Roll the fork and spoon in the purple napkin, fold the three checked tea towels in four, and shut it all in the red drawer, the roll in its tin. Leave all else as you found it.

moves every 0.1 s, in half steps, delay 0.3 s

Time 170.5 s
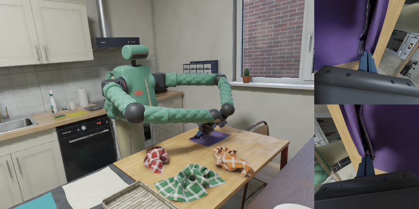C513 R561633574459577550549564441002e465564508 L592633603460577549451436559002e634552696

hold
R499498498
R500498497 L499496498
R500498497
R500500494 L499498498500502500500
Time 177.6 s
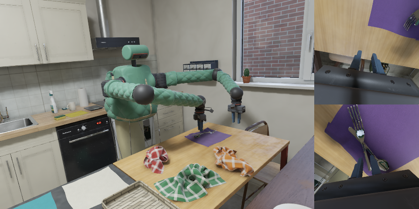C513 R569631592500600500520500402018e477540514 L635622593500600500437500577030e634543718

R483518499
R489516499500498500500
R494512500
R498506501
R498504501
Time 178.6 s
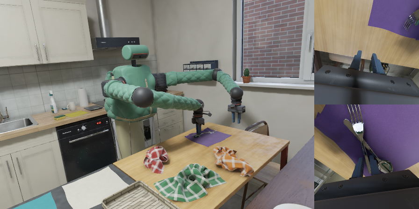C513 R566638592500600500521500402019e476544513 L635622593500600500437500577030e634543718

R497496500500500500481
hold
hold
hold
hold
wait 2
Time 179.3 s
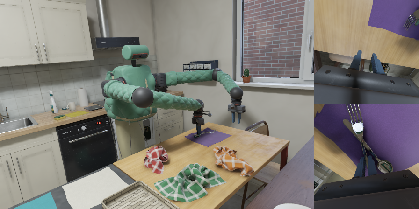C513 R566638592500600500521500402009e476544513 L635622593500600500437500577030e634543718

hold
R497492500
R497488500
R497482500
R497478500
R497472500
R499472496499498498500
R505480482500486500500
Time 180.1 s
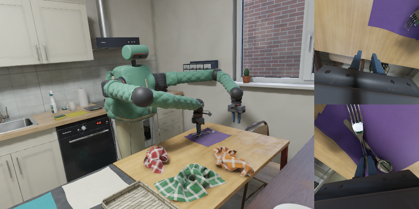C513 R566636592500600500521500402009e475543513 L635622593500600500437500577030e634543718

R512490465500472500500
R517496459500466500500e495498497
R517498459499464498500 Le502506487
R517496459499466498500e499508498
R517494459502466499500e493512495
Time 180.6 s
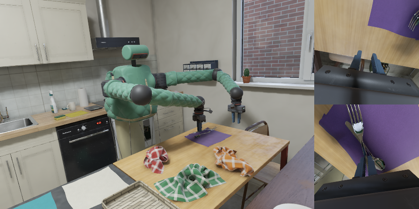C513 R568631588500600500531500405009e473540512 L635622593500600500437500577030e634543718

R513502460500466500500e495518497 Le504508486
R513496460499468498500e500510500
R509502471499480498500e504514502
R502514485500492500500e504520502
R502514490
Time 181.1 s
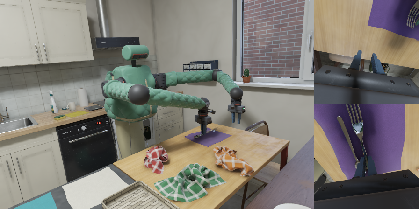C513 R573632576500600500561500420009e471540510 L635622593500600500437500577030e634543718

R501514492500498500500
R500508494
R497508500
R496506501
R496504501
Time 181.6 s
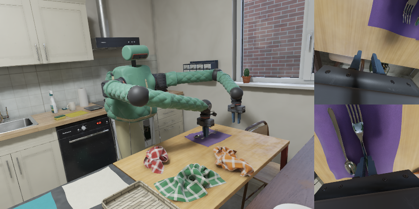C513 R575635571500600500568500427009e470541510 L635622593500600500437500577030e634543719

R497504500
R498504501
hold
R497500500
hold
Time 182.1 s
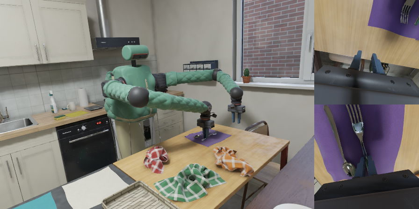C513 R575637571500600500568500427009e471542510 L635622593500600500437500577030e634543718

hold
hold
R497498503500500500508
hold
R497498500500500500510
R497496500500500500506
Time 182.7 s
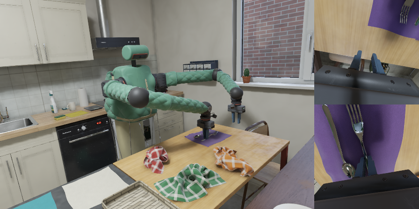C513 R575638571500600500568500427009e471543510 L635622593500600500437500577030e634543718

R497496500
hold
R497498500500500500507
hold
hold
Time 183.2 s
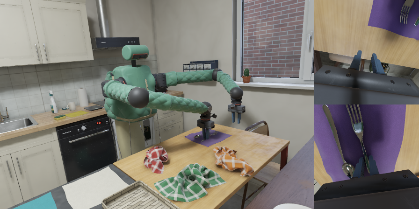C513 R575638571500600500568500427015e471543510 L635622593500600500437500577030e634543718

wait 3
R497492503
R497486503
R497482503
R497482503
R498476504
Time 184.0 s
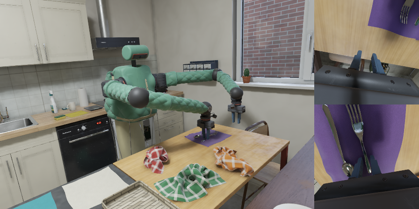C513 R575638571500600500568500427022e471543510 L635622593500600500437500577030e634543718

R498474507
R494480521499504498500
R489492536500508500500
R487496543500508500500
R487498543500508500503
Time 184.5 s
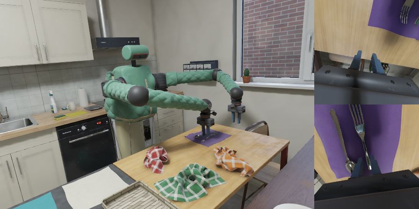C513 R575634571500600500568500427022e470540510 L635622593500600500437500577030e634543718

R487498546500508500500
R487498543500508500500
R490504530
R495510515
R495514507
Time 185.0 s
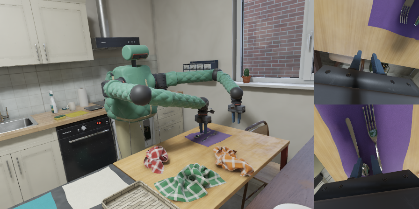C513 R573632583500600500563500422025e474540512 L635622593500600500437500577030e634543718

R497514505
R498512504
R497508503
R496504501
R497504500
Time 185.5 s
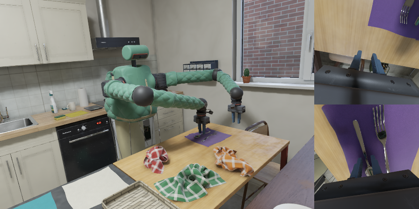C513 R571636587500600500561500421025e476542513 L635622593500600500437500577030e634543718

hold
R498500501
hold
hold
R497498500
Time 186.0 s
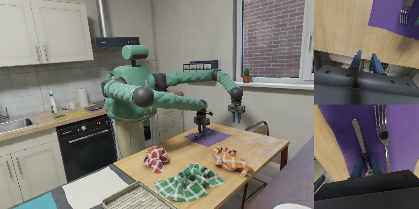C513 R571638587500600500561500421025e476544513 L635622593500600500437500577030e634543718

hold
R497498500500500500475
hold
hold
hold
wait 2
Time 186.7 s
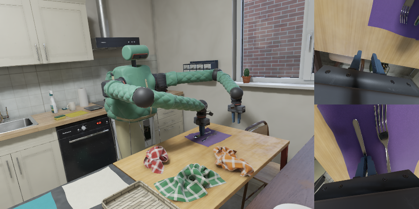C513 R572638587500600500561500421006e477544513 L635622593500600500437500577030e634543718

R497492500
R497486500e505498503
R497482500e507494505
R497478500
R497476500
R502472496
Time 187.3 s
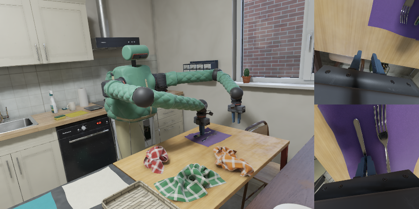C513 R572637587500600500561500421006e476543513 L635622593500600500437500577030e634543718

R508478488
R516490478
R519496473500502500500
R519496473
R520494474
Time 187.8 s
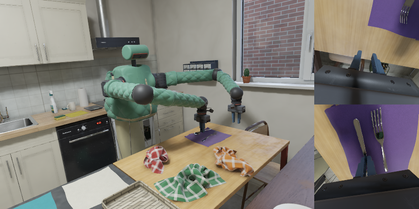C513 R573632586500600500561500421006e476540513 L635622593500600500437500577030e634543718

R517496477
R512500484
R503506492
R500508497
R500508497
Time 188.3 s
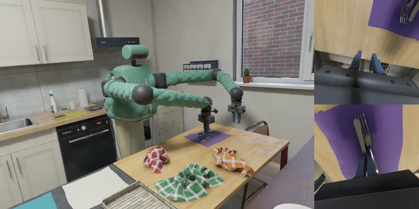C513 R578631579500600500560500420006e476540513 L635622593500600500437500577030e634543718

R499508498
R497506500
R497504500
R497502500
R496502501500502500500
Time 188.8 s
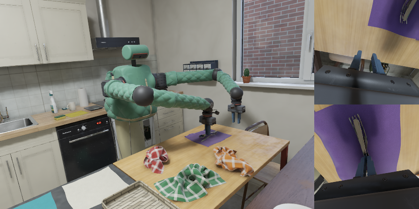C513 R580634577500600500560500420006e476542513 L635622593500600500437500577030e634543718

hold
R498498501500500500500
hold
hold
hold
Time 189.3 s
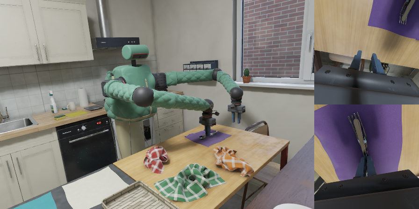C513 R580635577500600500560500420006e476543513 L635622593500600500437500577030e634543718

hold
R497498500
R497498500500500500510
R497500500500500500505
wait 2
R497496500
hold
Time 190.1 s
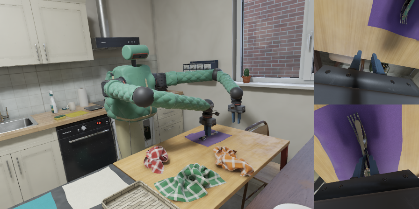C513 R580636577500600500560500420016e476543513 L635622593500600500437500577030e634543718

R497496500500500500505
hold
R497498500
hold
hold
hold
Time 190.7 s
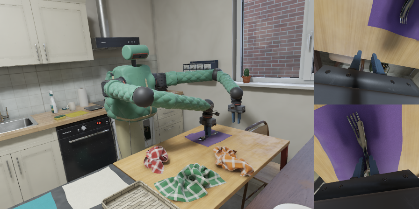C513 R580636577500600500560500420016e477543513 L635622593500600500437500577030e634543718

R497492500 L494498500
R497486500 L493498498
R497482500 L492496497
R497478500 L492496497
R496472498 L489498496
R495472494500500500505 L485500492
R495478473500498500500 L467506478
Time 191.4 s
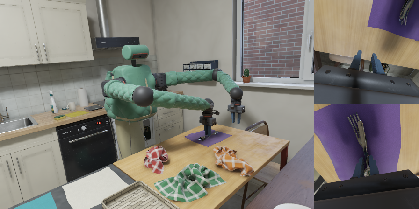C513 R580634577500600500560500420016e476542513 L635622593500600500437500577030e634543718

R494488447500498500510e484498490 L448512465
R493496434500498500500 L440516459e504508441
R494496433500496500504 L440516459e503504439
R494494436500496500500 L443514459
R494500441499496498500 L444520464
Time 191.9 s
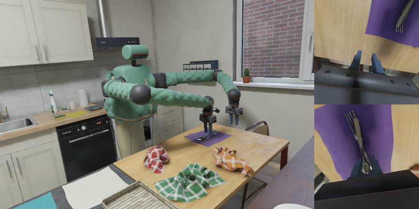C513 R579629571500600500561500421026e473539511 L628624588500600500437500577030e634544713

R494506460 L462518475
R494516478 L477520489
R496522490 L486522496
R498522491500500500500 L488520495
R498518491 L490516495
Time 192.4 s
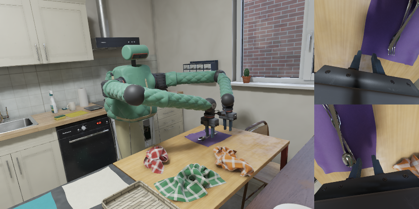C513 R578629556500600500563500423030e466539507 L615629579500600500437500578030e634546701

R496514493 L490514495
R496508495 L492510497
R497506497 L493506498
hold
hold
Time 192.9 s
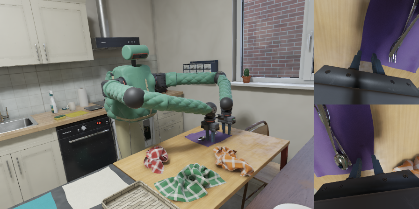C513 R578635553500600500563500423030e465542507 L612635577500600500437500578030e634548698

hold
hold
R497498500 L497498500
R497500500 L497500500
R497502500 L498502501
R497502500 L498502501e499502487
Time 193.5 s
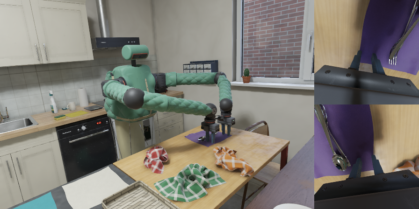C513 R578637552500600500563500423030e465543507 L611637577500600500437500577030e634549698

R497502500 L497502500
R497504500 L497502500
hold
R497500500 L498500501
hold
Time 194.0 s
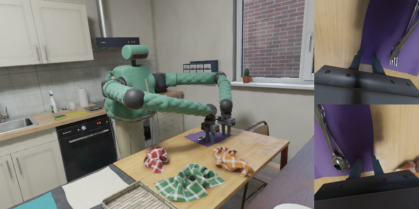C513 R578638552500600500563500423030e465544507 L611638577500600500437500577030e634549697

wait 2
R497498503 L496498501
R497502503 L496502501
R497504500 L497504500
R497506500 L498506501
hold
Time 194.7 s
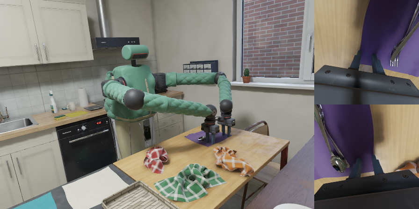C513 R578639552500600500563500423030e465544507 L612639577500600500437500577030e634549697

hold
hold
hold
hold
hold
L497504500
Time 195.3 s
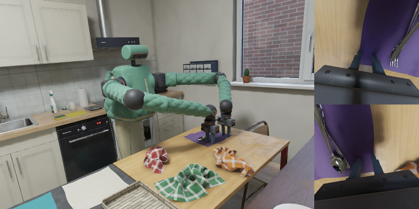C513 R578639552500600500563500423030e466545507 L611639577500600500437500577030e634549697

hold
R497506500500500500497 L498504501500500500497
R496504501 L497504503
R496504501500500500494 L497504503500500500493
R494504502
R494504502500500500496 L495502504500500500497
R495504504
R495504504500500500496 L495504504500500500496
hold
